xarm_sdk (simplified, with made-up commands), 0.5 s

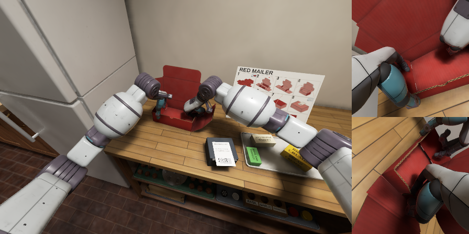R 773 -140 25, 20 -35 -91, 33 90 -28, 0, tips 24 44 132, 28 65 134, 9 55 78. L 790 67 62, -5 7 -100, -97 24 7, 54, tips 21 -8 153, 23 -111 155, 9 -54 91. Base. Head -2 44. Camera 192 -3 594, 71 -2 -70, -3 -100 0
right.set_servo_cartesian([772.9, -140.4, 25.5, -163.1, 17.4, 165.3])
right.set_gripper_position(0)
right.move_thumb(24.0, 43.7, 132.4)
right.move_index(28.0, 64.9, 133.9)
right.move_middle(8.8, 55.4, 78.4)
left.set_servo_cartesian([789.7, 67.2, 61.9, 176.3, 2.9, -104.2])
left.set_gripper_position(387)
left.move_thumb(21.1, -7.9, 153.0)
left.move_index(22.6, -110.9, 154.9)
left.move_middle(8.8, -54.1, 90.8)
base.move(0.0, 0.0, 0.0)
head.move(-1.6, 44.5)

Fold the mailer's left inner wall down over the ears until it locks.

right.set_servo_cartesian([773.1, -142.4, 17.6, -162.2, 17.3, 165.7])
right.move_thumb(27.6, 58.7, 125.7)
right.move_index(31.0, 52.0, 126.8)
right.move_middle(8.8, 55.5, 78.8)
left.set_servo_cartesian([793.0, 87.4, 60.4, 176.5, 3.2, -123.3])
left.set_gripper_position(432)
left.move_thumb(21.7, -2.9, 153.2)
left.move_index(21.6, -112.9, 154.9)
left.move_middle(8.8, -54.1, 92.8)
base.move(0.0, 0.1, 0.0)
